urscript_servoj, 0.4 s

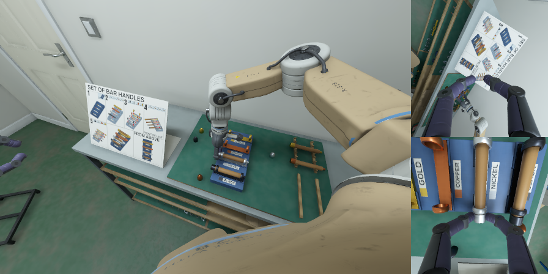R joints 92 26 -113 88 -71 2 18, 403 -252 871, -4 -4 -100, -70 71 0, 16, tips 0 -16 145, 0 17 146. L joints 121 71 -108 119 -46 6 -46, 462 273 1130, 55 -51 -67, 77 0 64, 14, tips 0 16 146, 0 -15 147. Torso joints 544. Base. Head -26 49. Camera 89 -33 1411, 59 -29 -75, -44 -90 0
servoj([1.6036, 0.4593, -1.9705, 1.5392, -1.2363, 0.0425, 0.3059]) # right
rq_move(222) # right
set_thumb([0.000, -0.016, 0.145]) # right
set_index([0.000, 0.017, 0.146]) # right
servoj([2.1092, 1.2412, -1.8788, 2.0816, -0.8110, 0.1129, -0.8074]) # left
rq_move(227) # left
set_thumb([0.000, 0.016, 0.146]) # left
set_index([0.000, -0.015, 0.147]) # left
set_torso([0.544])
set_base([0.000, 0.000, 0.0000])
set_head([-0.4517, 0.8499])

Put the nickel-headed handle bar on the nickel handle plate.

servoj([1.6037, 0.4633, -1.9719, 1.5390, -1.2363, 0.0428, 0.3015]) # right
rq_move(251) # right
set_thumb([0.000, -0.007, 0.141]) # right
set_index([0.000, 0.002, 0.139]) # right
set_base([0.000, 0.000, 0.0001])
